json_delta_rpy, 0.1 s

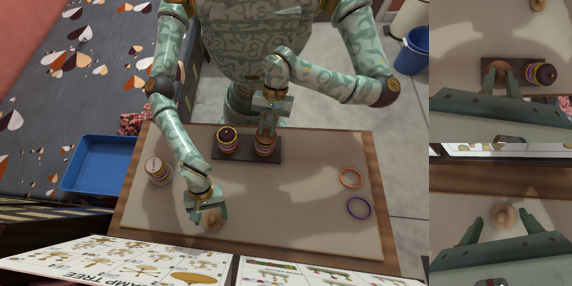R 718 -95 57, 40 12 -91, 29 -96 -1, 79. L 448 60 147, 42 -8 -90, -19 -98 0, 23. Base. Camera 829 23 785, -45 -17 -88, -13 98 -12

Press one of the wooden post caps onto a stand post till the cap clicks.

{"right": {"position": {"x": 0.6, "y": 0.2, "z": -2.7}}, "left": {"grip": 0.20}}
